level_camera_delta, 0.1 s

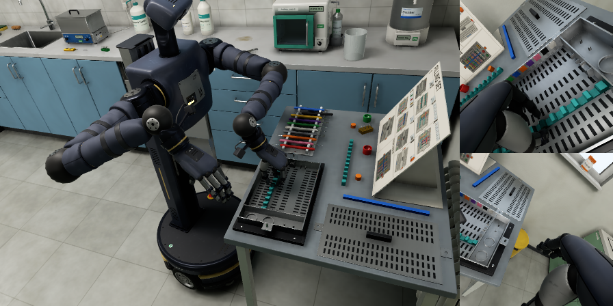R -132 624 664, 0 100 0, 86 0 -51, 96, tips 15 -12 123, 21 106 124, 4 106 125, -13 107 122, -28 104 102. L 43 796 842, -9 99 4, -93 -10 36, 11, tips 15 -29 124, 15 -65 126, 7 -45 72, -10 -40 66, -21 -39 59. Base. Camera 1707, -8 61 79, 99 13 0

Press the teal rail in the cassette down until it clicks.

R500500500 L505492498500500500499t500500500i500500500m500501501r500500500l500500501 B500500500
